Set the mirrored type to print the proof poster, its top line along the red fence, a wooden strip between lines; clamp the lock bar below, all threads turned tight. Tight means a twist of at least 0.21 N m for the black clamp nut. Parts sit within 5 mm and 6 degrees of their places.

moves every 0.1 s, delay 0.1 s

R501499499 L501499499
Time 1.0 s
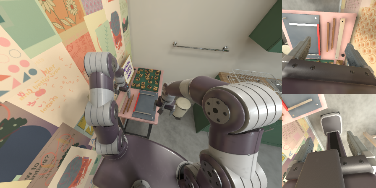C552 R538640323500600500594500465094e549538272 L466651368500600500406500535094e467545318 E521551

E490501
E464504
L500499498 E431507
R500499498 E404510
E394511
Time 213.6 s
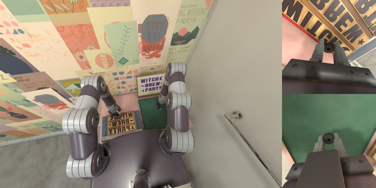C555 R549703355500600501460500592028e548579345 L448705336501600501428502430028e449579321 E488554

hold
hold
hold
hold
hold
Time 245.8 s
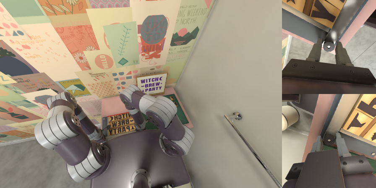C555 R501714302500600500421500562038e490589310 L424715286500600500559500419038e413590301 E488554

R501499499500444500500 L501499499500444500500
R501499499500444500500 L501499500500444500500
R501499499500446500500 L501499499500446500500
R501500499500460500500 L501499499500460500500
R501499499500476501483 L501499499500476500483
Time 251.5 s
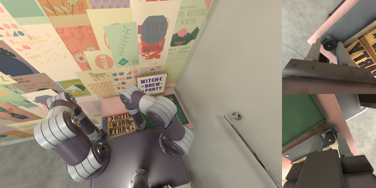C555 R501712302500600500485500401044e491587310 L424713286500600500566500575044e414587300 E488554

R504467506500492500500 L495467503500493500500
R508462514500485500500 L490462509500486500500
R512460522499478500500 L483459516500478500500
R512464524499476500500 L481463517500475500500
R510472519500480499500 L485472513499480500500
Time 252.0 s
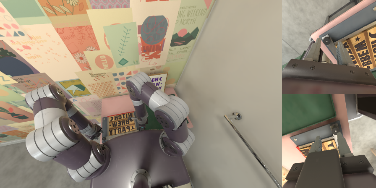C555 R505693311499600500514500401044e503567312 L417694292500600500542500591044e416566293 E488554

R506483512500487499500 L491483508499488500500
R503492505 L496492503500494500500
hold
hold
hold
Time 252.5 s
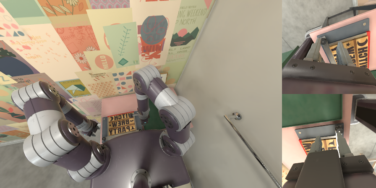C555 R506689314500600499525499403044e507562312 L414690294500600500531500595044e417562291 E488554

R501500499
hold
hold
hold
hold
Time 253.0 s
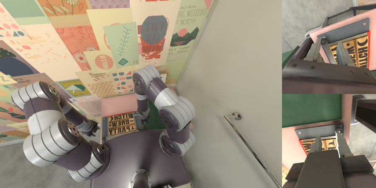C555 R506689314500600499525499403044e507562312 L414690294500600500531500595044e417562291 E488554

hold
hold
hold
hold
hold
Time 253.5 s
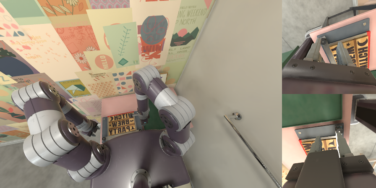C555 R506689314500600499525499403044e507562312 L414690294500600500531500595044e417562291 E488554

done
